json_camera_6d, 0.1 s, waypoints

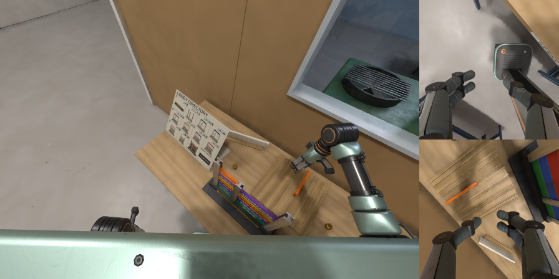R 386 117 701, -5 57 82, -94 24 -22, 27, tips 0 -22 146, 12 21 146, -12 21 147. L -250 360 606, -3 55 83, 100 7 -1, 49, tips 0 34 146, 12 -32 146, -12 -32 146. Base. Camera 914, 0 -55 -83
{"right": {"position": [0.386, 0.117, 0.701], "rotation": [0.325, 0.787, -0.525, -0.945, 0.243, -0.220], "gripper": 0.027, "thumb": [0.000, -0.022, 0.146], "index": [0.012, 0.021, 0.146], "middle": [-0.012, 0.021, 0.147]}, "left": {"position": [-0.250, 0.360, 0.606], "rotation": [0.060, -0.830, 0.555, 0.998, 0.067, -0.007], "gripper": 0.049, "thumb": [0.000, 0.034, 0.146], "index": [0.012, -0.032, 0.146], "middle": [-0.012, -0.032, 0.146]}, "base": [0.000, 0.000, 0.000]}

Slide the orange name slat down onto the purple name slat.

{"right": {"position": [0.385, 0.122, 0.709], "rotation": [0.325, 0.787, -0.524, -0.945, 0.243, -0.220], "gripper": 0.027, "thumb": [0.000, -0.022, 0.146], "index": [0.012, 0.022, 0.146], "middle": [-0.012, 0.022, 0.147]}, "left": {"position": [-0.251, 0.366, 0.613], "rotation": [0.051, -0.830, 0.555, 0.998, 0.060, -0.002], "gripper": 0.050, "thumb": [0.000, 0.033, 0.145], "index": [0.012, -0.033, 0.147], "middle": [-0.012, -0.033, 0.147]}, "base": [-0.001, 0.000, 0.000]}
